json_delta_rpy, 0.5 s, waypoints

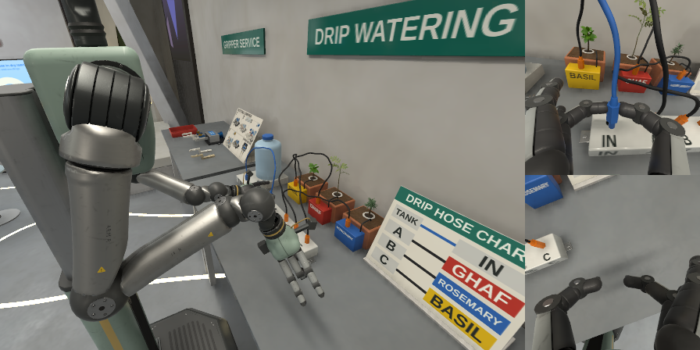R 398 -331 938, 43 -14 -89, -29 -96 0, 28, tips 0 -23 129, 23 103 129, 0 22 131, -23 101 131. L 522 52 915, 96 -11 -27, -9 -99 9, 10, tips 0 16 128, 23 -77 145, 0 -12 129, -23 -80 145. Base. Camera 115 -714 1452, 38 80 -46, 90 -44 -3

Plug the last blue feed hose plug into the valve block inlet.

{"right": {"position": {"x": 0.9, "y": -0.1, "z": -0.4}, "thumb": {"thumb_x": 0.0, "thumb_y": -0.6, "thumb_z": 0.0}, "index": {"index_x": 0.0, "index_y": -0.1, "index_z": -0.1}, "middle": {"middle_x": 0.0, "middle_y": -0.1, "middle_z": 0.1}, "ring": {"ring_x": 0.0, "ring_y": 3.0, "ring_z": -3.0}}, "left": {"position": {"x": 21.2, "y": -2.7, "z": -7.9}, "rotation": {"roll": 2.7, "pitch": -12.6, "yaw": 4.7}, "grip": 0.00, "thumb": {"thumb_x": 0.0, "thumb_y": -12.9, "thumb_z": -9.0}, "index": {"index_x": 0.0, "index_y": -0.3, "index_z": -0.5}, "middle": {"middle_x": 0.0, "middle_y": 16.7, "middle_z": -8.1}, "ring": {"ring_x": 0.0, "ring_y": -0.4, "ring_z": -0.2}}, "base": {"forward": 0.0, "left": 0.1, "turn_left": 0.0}}
